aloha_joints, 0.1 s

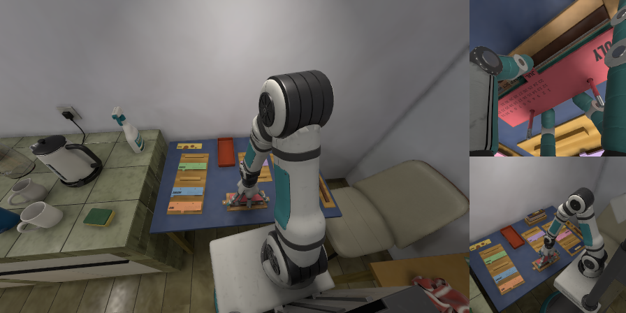R joints -2 23 142 -4 14 17, 378 9 45, 1 -2 -100, 99 -17 1, 61, tips 0 -38 147, 99 -32 140, 23 32 146, -23 32 146, -95 -31 142. Torso joints 702. Base. Camera 17 168 844, 62 -16 -77, -24 -97 0
[-0.042, 0.408, 2.480, -0.077, 0.245, 0.288, 0.39, 0.000, -0.038, 0.147, 0.099, -0.032, 0.140, 0.023, 0.032, 0.146, -0.023, 0.032, 0.146, -0.095, -0.031, 0.142, 0.702, 0.000, 0.000, 0.000]

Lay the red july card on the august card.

[-0.042, 0.429, 2.476, -0.084, 0.225, 0.295, 0.29, 0.000, -0.033, 0.146, 0.103, -0.034, 0.137, 0.022, 0.027, 0.145, -0.021, 0.027, 0.145, -0.096, -0.031, 0.141, 0.703, 0.000, 0.000, 0.000]
